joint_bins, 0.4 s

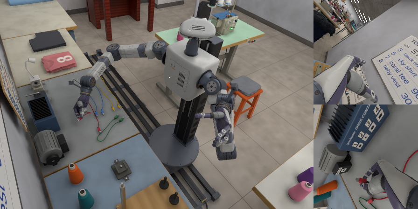R joints 61 56 -70 88 84 -36 114, 675 -227 873, 38 89 -24, 50 -42 -76, 3, tips 15 33 124, 16 57 126, 7 45 64, -10 43 57, -22 41 52. L joints 30 44 30 143 23 -89 114, 449 432 1268, 96 -23 13, -24 -97 1, 96, tips 15 12 123, 21 -106 124, 4 -106 125, -13 -107 122, -28 -104 102. Torso joints 619. Base. Camera 934 644 1851, -50 -49 -71, -75 65 8

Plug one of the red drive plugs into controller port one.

122 132 135 123 149 124 160 1 128 128 128 128 128 128 128 128 128 128 128 128 128 128 128 128 128 128 128 128 128 128 255 128 128 128 128 128 128 128 128 128 128 128 128 128 128 128 128 128 128 128
